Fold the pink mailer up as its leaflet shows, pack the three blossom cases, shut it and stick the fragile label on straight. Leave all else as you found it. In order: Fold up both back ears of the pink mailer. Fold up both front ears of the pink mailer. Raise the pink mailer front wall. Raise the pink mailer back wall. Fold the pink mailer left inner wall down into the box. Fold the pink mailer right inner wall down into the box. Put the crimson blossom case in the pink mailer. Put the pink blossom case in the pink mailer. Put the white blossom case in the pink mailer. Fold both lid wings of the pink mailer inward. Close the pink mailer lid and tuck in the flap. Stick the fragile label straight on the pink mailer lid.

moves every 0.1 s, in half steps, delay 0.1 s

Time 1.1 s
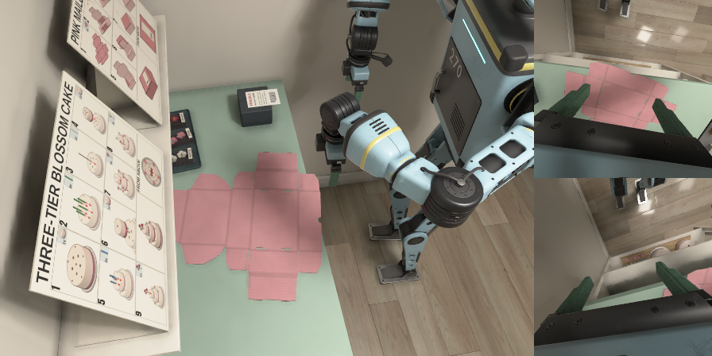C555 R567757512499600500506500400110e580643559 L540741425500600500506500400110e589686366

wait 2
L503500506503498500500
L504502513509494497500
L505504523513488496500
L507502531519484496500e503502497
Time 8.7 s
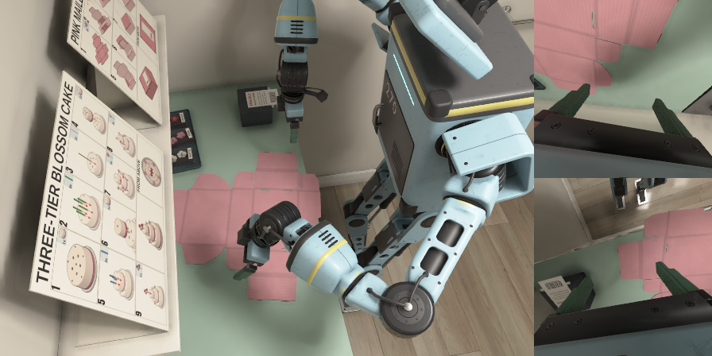C555 R516757474499600500512500401110e525645523 L479758368453588503495500400110e563707316

R504514472499484501500e480538505
R504514466499482501500e477548508
R503514459498482504500e474556508
R497510453497482508500e477562510
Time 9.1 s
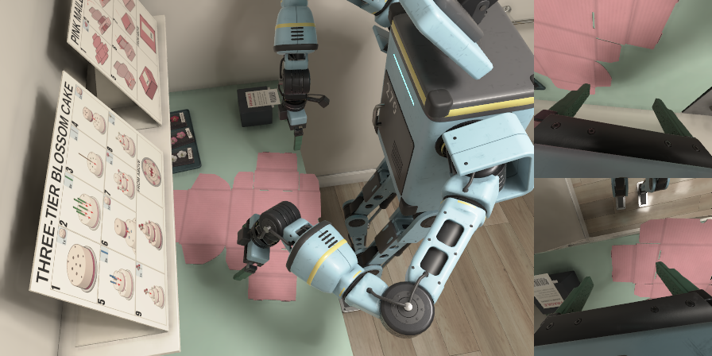C555 R517760468498600500524500403110e520655524 L479758368453588503495500400110e563707316

R493512452495484510500e477572513
R485506451492486512500e481576515
R478504452491490514500e482582516
R469498455489496518500e488586517
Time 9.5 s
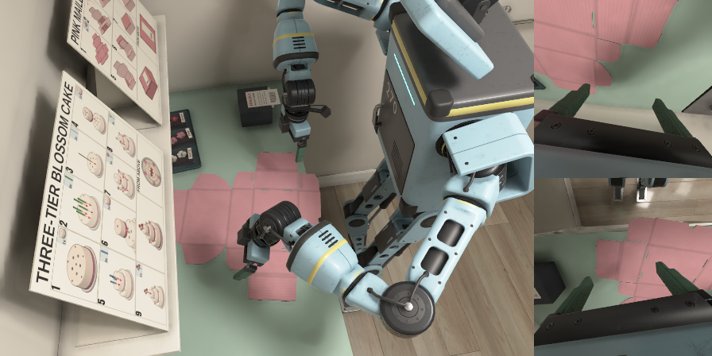C555 R515762459492600496534499406110e517667526 L479758368453588503495500400110e563707316

R460494463491502519500e492588518
R453490473492506521500e501586518
R448492485492512521500e505586520
R444490495492518521500e511580520
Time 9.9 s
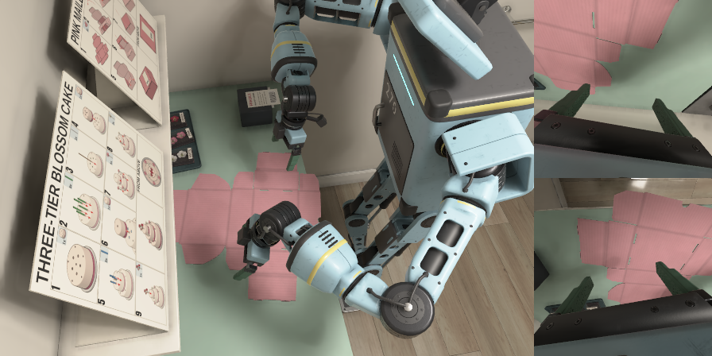C555 R505760451476596490532498405110e516690531 L479758368453588503495500400110e563707316

R444494511495522518500e512578519
R445492521497524517500e515568519
R449496531498526515500e519564518
R455496534499526514500e519554515
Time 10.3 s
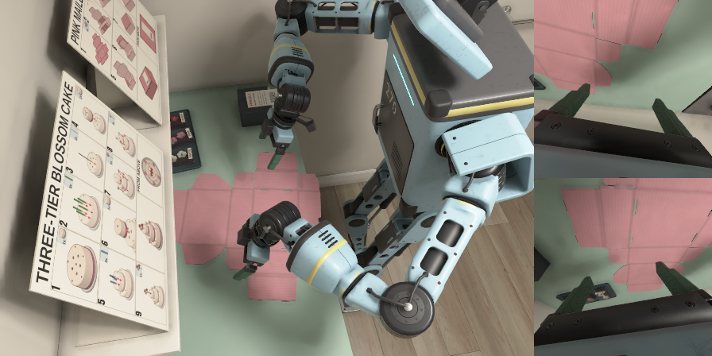C555 R494759453463593491518498402110e518702534 L479758368453588503495500400110e563708316

R462498535502524511500e518544513
R470502536503520509500e515536510
R478500529501516507500e512528510
R488502519501510504500e508518506
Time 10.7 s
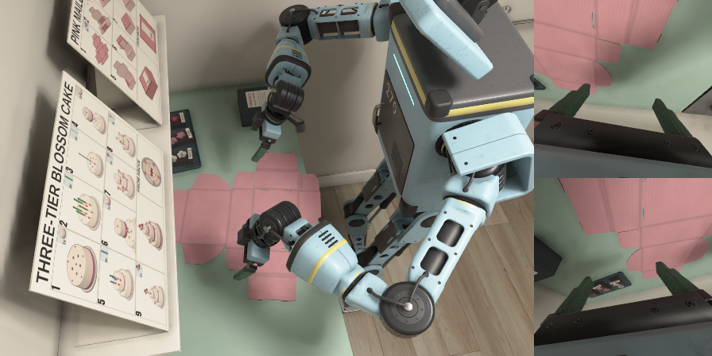C555 R486758461455589500500500400110e522712537 L479758368453588503495500400110e563708316

R495502510e504510502
R497498503500502500500
hold
hold
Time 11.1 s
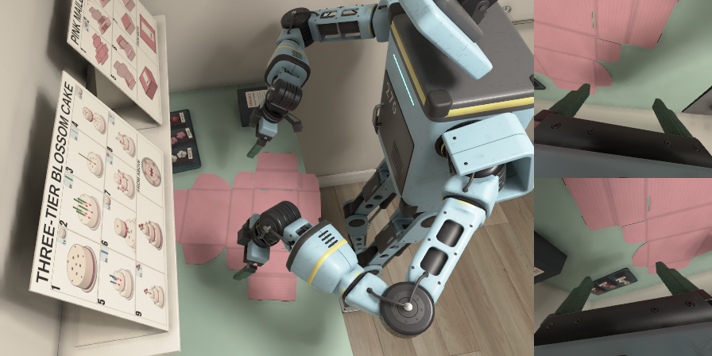C555 R484758464453588502495500400110e523715538 L479758368453588503495500400110e563708316

hold
R480542508501500501460 L484542501500500500460
R460584516500502500460 L469584502500500500460
R460606516500502494460 L470606503500500494460
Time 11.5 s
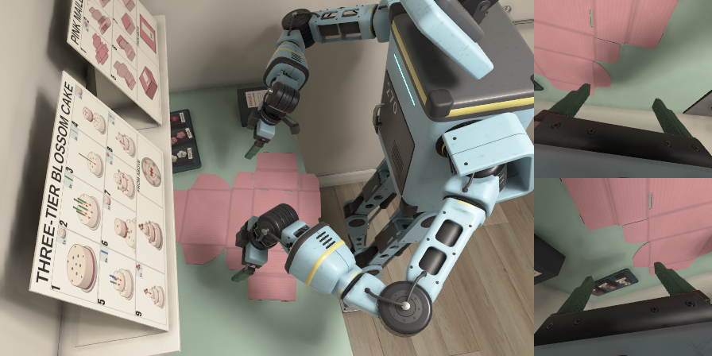C555 R481764465453588503495500400098e523716538 L477764368453588503495500400102e563709317

R471600507499502490460e512530489 L479600503499500490460
R489600502499500487460e509528483 L491600503498500486460
R497594500499500484460 L500596503499500484460
R501572499499500487460 L503574503499500487460
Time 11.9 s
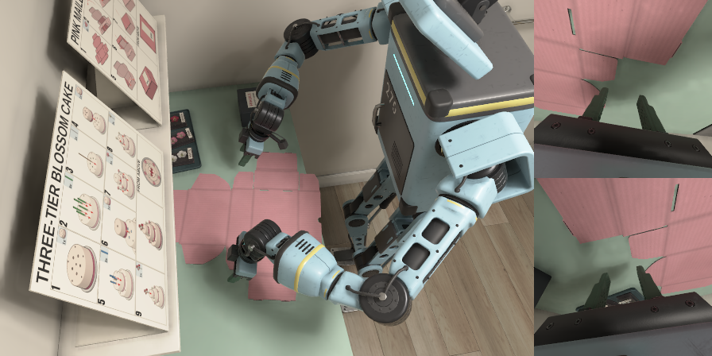C555 R476786467461592503494501400040e526723536 L473786369461592502495500400044e558718325

R500540497499500493467 L500540503500500494463
R500524497 L500522503500500497500
R502520496 L501520501
R500512497 L500512500
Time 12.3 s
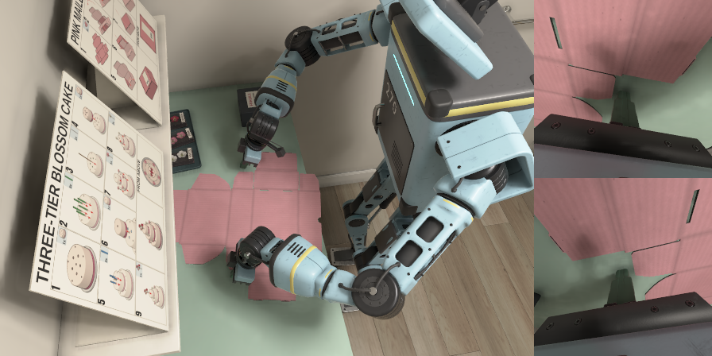C555 R476795466465594503493501400000e527727533 L473795370466594502495500400000e556722329

hold
L500508500
hold
R500510497 L501508501
R499506484 L501506513e493498504
R500504473 L501502524
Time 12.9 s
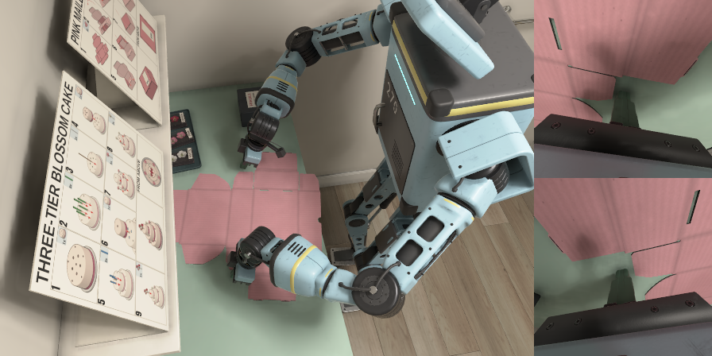C555 R476795466465594503493501400000e527728532 L473795370465594502495500400000e555723330

R498502472 L502502526
L499502517
R499500490 L498500510
R496498490 L496498507
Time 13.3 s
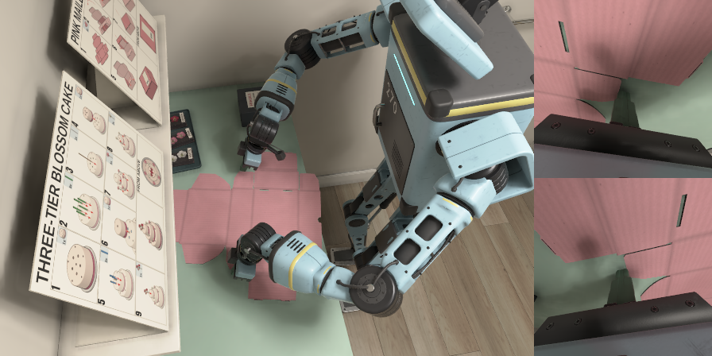C555 R476795464466594504493502400000e526728530 L474795372466594501495499400000e554722331

R476496486497498500500 L481496504
R461496484 L467496500503498500500
R471498486 L473498503
L490498507
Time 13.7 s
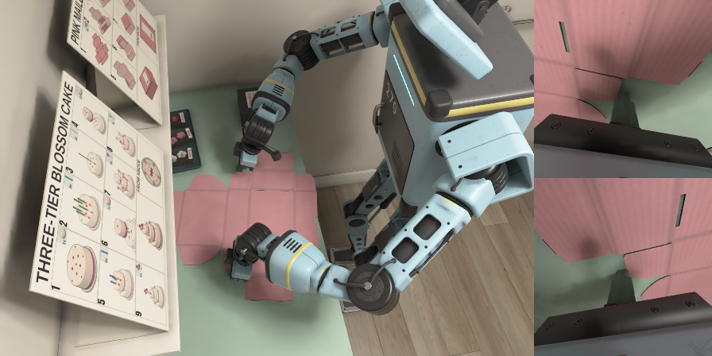C555 R472794463466594504494502400000e525728527 L470795371466594501496499400000e552722332

R499496493
hold
hold
R500502494 L500504511
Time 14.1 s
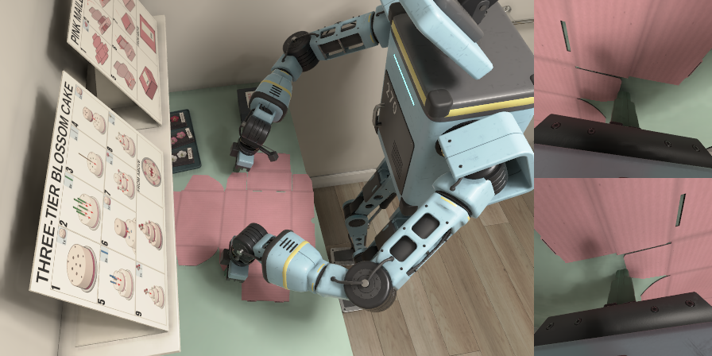C555 R470794463466594504494502400000e525727526 L469795371466594501497499400000e552722333

R501504499 L501506516
L501500516
R502502496497498500500 L501494516506502500500
L501484516513502502500
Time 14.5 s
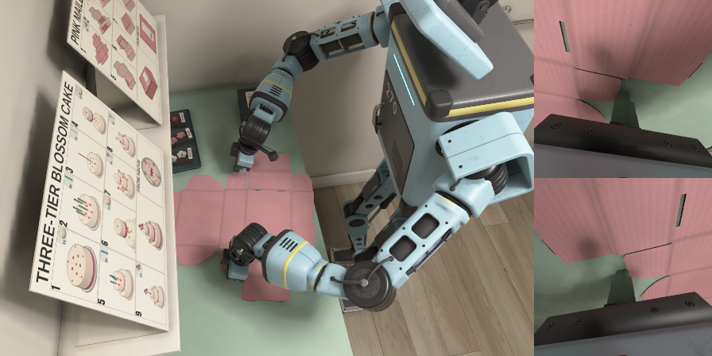C555 R470795463466594503494501400000e525727527 L469795371466594500497499400000e552722334

L499476517521502505500
L501472521527500505500
L502472526531500507500
L500472530531500507500
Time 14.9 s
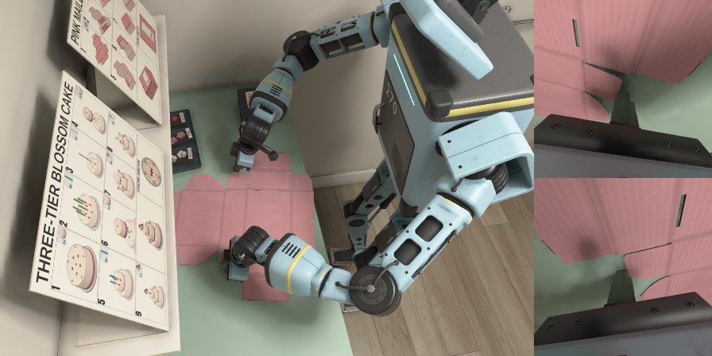C555 R470795463466594503494501400000e525727527 L469791372464593511497510401000e554722330

L500474535532500505500
L501476543532500505500
L503484547531500504500
L501486540527500502500
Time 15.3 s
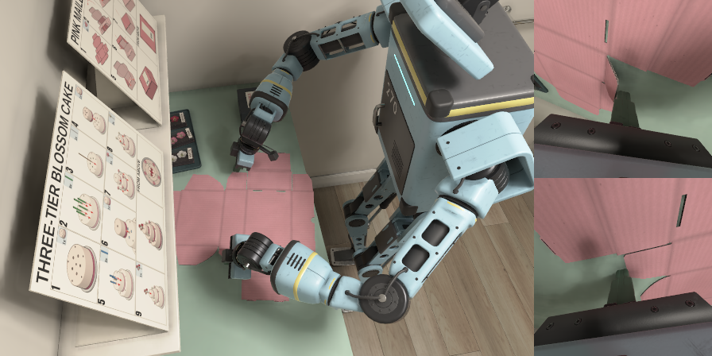C555 R470795463466594503494501400000e525728527 L469785379459585532496534406000e559723327

L501492540520500501500e500504503
L501504545504500499500
L501512551489502500500
L501520551479502498500
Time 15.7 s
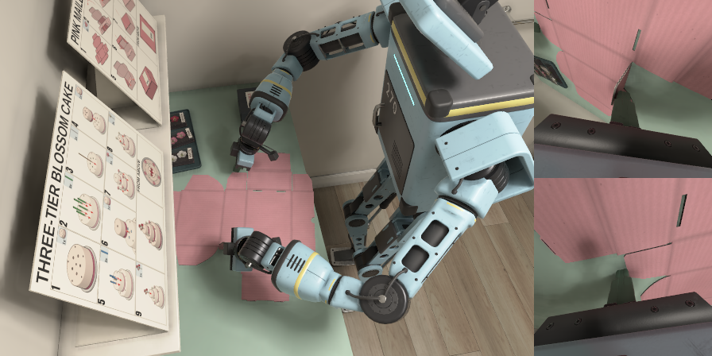C555 R470795463466594503494501400000e525728527 L469784387459582540497543410000e558724328

L501528543475502493500
L500538533473502492500
L499542520476502492500
R500502492 L500534508485502492500
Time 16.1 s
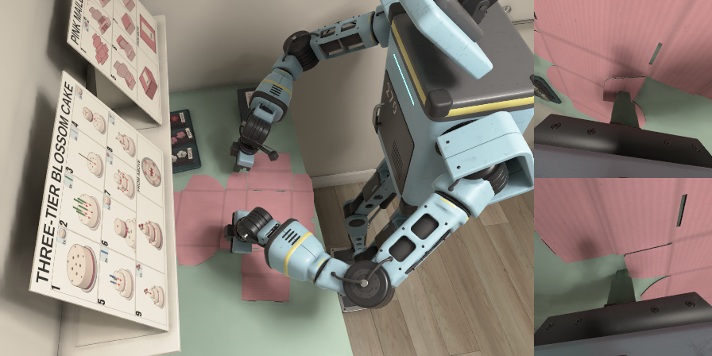C555 R470795463466594503494501400000e525728527 L470790397463590524496525403000e550726339

R501502486 L501522501495502494500
R501498486497500500500 L500512500
R501494486493500501500
R499484487487500504500e501492518 L501512501
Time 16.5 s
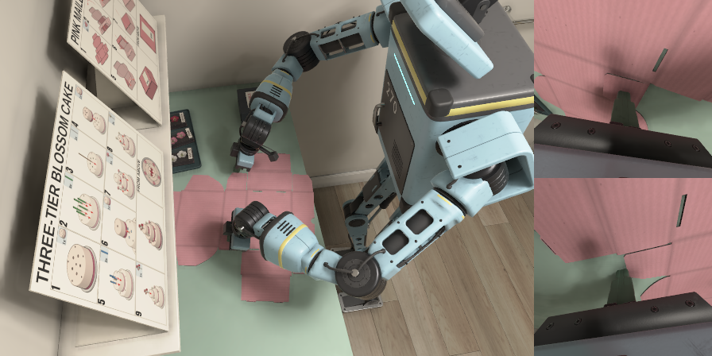C555 R471795462466594503494501400000e526728527 L470793397466592520496520402000e548726341

R498474486480498505500
R499468482474498508500
R501470477471500507500
R500470473470502509500
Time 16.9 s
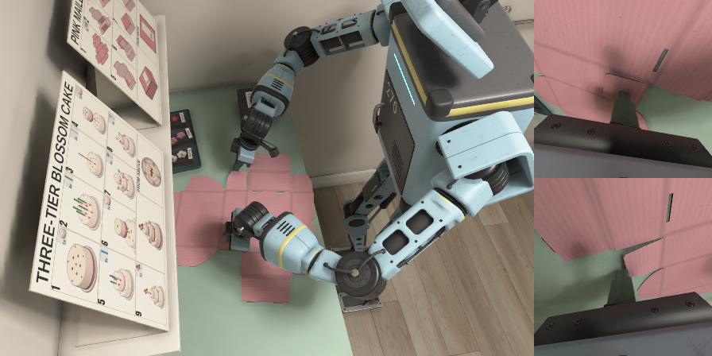C555 R470790461462592492494489401000e526727532 L469793397466592520496520402000e548726341

R500470467468502510500
R500474462469500507500
R500480456470500506500
R496486457474500505500
